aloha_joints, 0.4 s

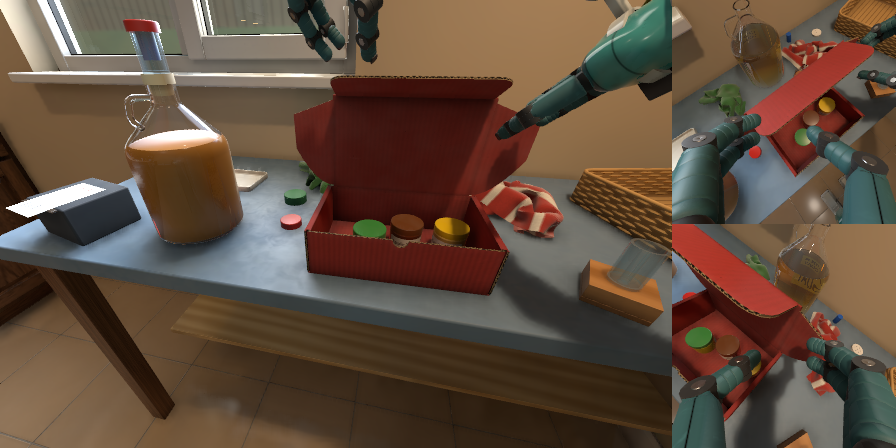R joints 64 60 -48 108 52 -56 105, 601 -149 221, 67 34 -66, 64 -72 27, 50, tips 0 -34 146, 12 33 147, -12 33 147. L joints 75 46 -37 104 61 -86 111, 571 84 303, 52 -31 -79, -63 -77 -12, 50, tips 0 34 145, 12 -33 147, -12 -34 147. Torso joints 473. Base. Head 12 32. Camera 195 19 287, 83 17 -53, 21 -98 0
[1.303, 0.802, -0.640, 1.824, 1.062, -1.500, 1.931, 0.40, 0.000, 0.034, 0.145, 0.012, -0.033, 0.147, -0.012, -0.034, 0.147, 1.112, 1.044, -0.832, 1.882, 0.902, -0.979, 1.836, 0.40, 0.000, -0.034, 0.146, 0.012, 0.033, 0.147, -0.012, 0.033, 0.147, 0.473, 0.000, 0.000, 0.000, 0.207, 0.556]

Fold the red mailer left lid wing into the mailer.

[1.329, 0.849, -0.689, 1.537, 1.199, -1.485, 1.385, 0.40, 0.000, 0.034, 0.145, 0.012, -0.033, 0.147, -0.012, -0.033, 0.147, 1.398, 0.943, -0.930, 1.454, 1.313, -1.210, 1.280, 0.39, 0.000, -0.034, 0.146, 0.012, 0.033, 0.147, -0.012, 0.033, 0.147, 0.473, 0.000, 0.000, 0.000, 0.207, 0.556]
